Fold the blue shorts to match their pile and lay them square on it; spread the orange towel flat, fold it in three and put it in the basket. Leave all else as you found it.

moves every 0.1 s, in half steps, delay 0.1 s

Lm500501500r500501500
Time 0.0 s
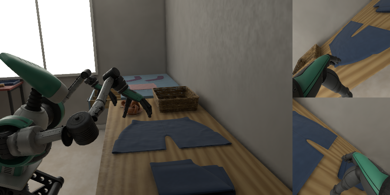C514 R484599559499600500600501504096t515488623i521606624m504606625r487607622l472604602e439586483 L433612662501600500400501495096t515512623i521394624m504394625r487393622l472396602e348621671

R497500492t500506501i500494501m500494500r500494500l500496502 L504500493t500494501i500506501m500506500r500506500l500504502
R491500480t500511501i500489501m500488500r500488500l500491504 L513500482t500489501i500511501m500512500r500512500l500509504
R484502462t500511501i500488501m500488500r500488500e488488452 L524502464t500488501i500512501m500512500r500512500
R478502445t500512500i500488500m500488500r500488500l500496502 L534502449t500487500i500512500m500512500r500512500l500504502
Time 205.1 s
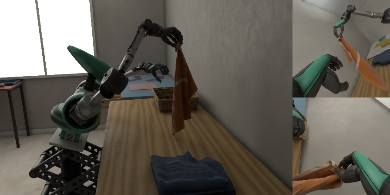C514 R539525621567574504543457579000t521546621i521565627m504557625r488553622l473556609e462556550 L520578678543565437465576554051t515486624i521420625m504420626r488420622l472418609e427597763

R486498500 L475520495499506501500
R492500500 L486510497500504500500
L496504499
hold
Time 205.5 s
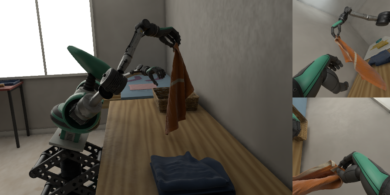C514 R537525621567574504543457579000t521546621i521565627m504557625r488553622l473556609e462556549 L516581678541564435466577555051t515486624i521420625m504420626r488420622l472418609e424598763

R500498500
hold
hold
hold
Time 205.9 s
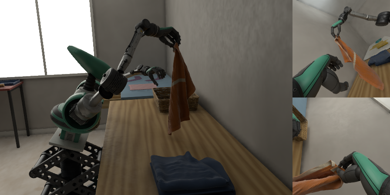C514 R537525621567574504543457579000t521546621i521565627m504557625r488553622l473556609e462556549 L517581678540564435466576555051t515486624i521420625m504420626r488420622l472418609e424598763

hold
hold
hold
hold
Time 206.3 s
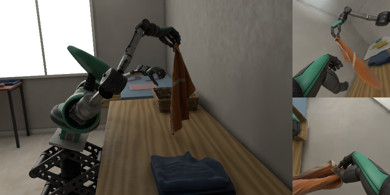C514 R537525621567574504543457579000t521546621i521565627m504557625r488553622l473556609e462556549 L517581678540564435466576555051t515486624i521420625m504420626r488420622l472418609e424598763

hold
hold
hold
hold
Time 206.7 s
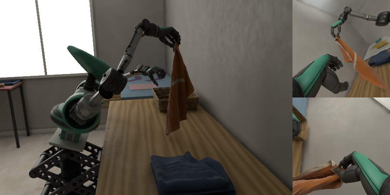C514 R537525621567574504543457579000t521546621i521565627m504557625r488553622l473556609e462556549 L517581678540564435466576555051t515486624i521420625m504420626r488420622l472418609e424598763

hold
hold
hold
hold
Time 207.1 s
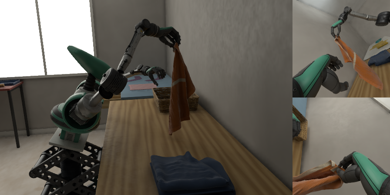C514 R537525621567574504543457579000t521546621i521565627m504557625r488553622l473556609e462556549 L517581678540564435466576555051t515486624i521420625m504420626r488420622l472418609e424598763

hold
hold
hold
hold
